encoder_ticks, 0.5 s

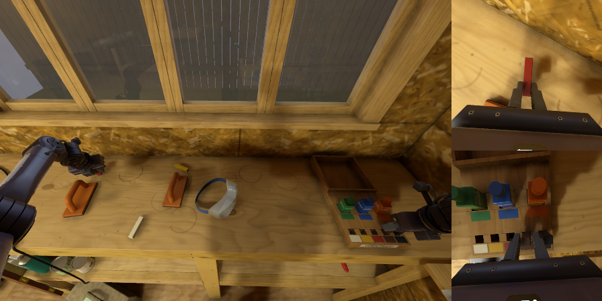R joints 74 100 -93 101 -56 -1 91, 385 -541 1071, 26 0 -97, -2 -100 0, 24. L joints 61 44 -46 26 -51 -23 73, 659 573 1030, 40 17 -90, 40 -92 0, 15. Torso joints 930. Base. Head 0 43. Camera 139 -1 1646, 73 0 -69, 0 -100 0
2887,3190,993,3196,1414,2037,3086,24,2741,2546,1521,2345,1463,1785,2873,15,930,0,0,2048,2047,2538

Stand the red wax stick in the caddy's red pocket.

2898,3199,1014,3208,1383,2039,3091,24,2690,2713,1547,2650,1359,1787,3057,13,929,0,0,2048,2047,2538
